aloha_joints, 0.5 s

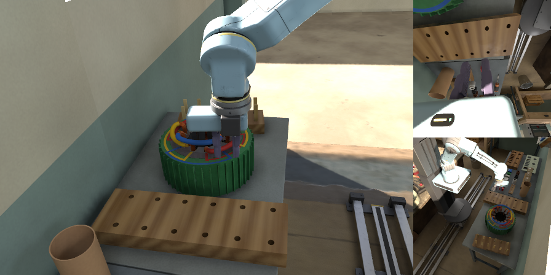R joints 37 39 45 99 -51 65 -95, 575 -62 195, 1 -1 -100, -99 -14 0, 22. Torso joints 536. Base. Camera 475 441 561, 24 -80 -55, -97 -23 -8
[0.641, 0.687, 0.783, 1.728, -0.891, 1.134, -1.653, 0.31, 0.536, 0.000, 0.000, 0.000]

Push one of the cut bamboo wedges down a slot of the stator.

[0.641, 0.687, 0.783, 1.728, -0.891, 1.134, -1.652, 0.31, 0.536, 0.000, -0.081, -0.002]
